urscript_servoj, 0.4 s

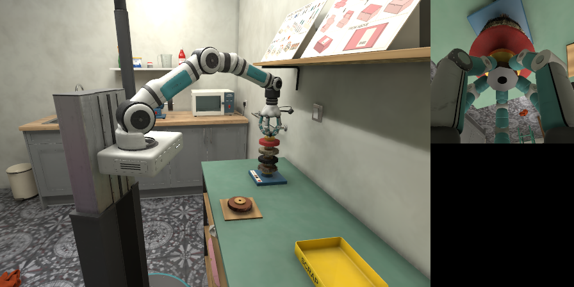R joints -44 50 60 0 70 -167, 562 479 1091, 0 0 -100, -86 -51 0, 34, tips 0 -25 146, 26 -8 146, 15 20 146, -15 19 146, -23 -8 146. Torso joints 784. Base. Camera 493 -767 1413, -17 94 -30, 98 18 0
servoj([-0.7594, 0.8775, 1.0423, 0.0022, 1.2181, -2.9225])
rq_move(201)
set_thumb([0.000, -0.025, 0.146])
set_index([0.026, -0.008, 0.146])
set_middle([0.015, 0.020, 0.146])
set_ring([-0.015, 0.019, 0.146])
set_little([-0.023, -0.008, 0.146])
set_torso([0.784])
set_base([0.000, 0.000, 0.0000])

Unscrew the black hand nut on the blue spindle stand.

servoj([-0.7575, 0.8778, 1.0409, 0.0031, 1.2202, -2.8631])
rq_move(199)
set_thumb([0.000, -0.027, 0.146])
set_index([0.027, -0.008, 0.146])
set_middle([0.015, 0.021, 0.146])
set_ring([-0.015, 0.021, 0.146])
set_little([-0.025, -0.008, 0.146])
set_base([0.000, 0.000, -0.0001])
